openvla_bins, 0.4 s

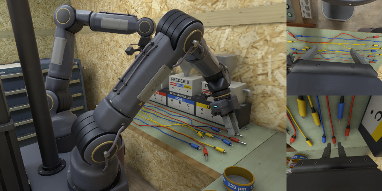R 326 127 746, 31 95 -5, 78 -22 58, 21. L 23 -43 841, 5 95 30, -60 -21 77, 110. Base. Camera 1180, -5 -95 -30

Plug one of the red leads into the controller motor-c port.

129 136 131 128 128 128 50 128 128 128 128 128 128 255 128 128 128
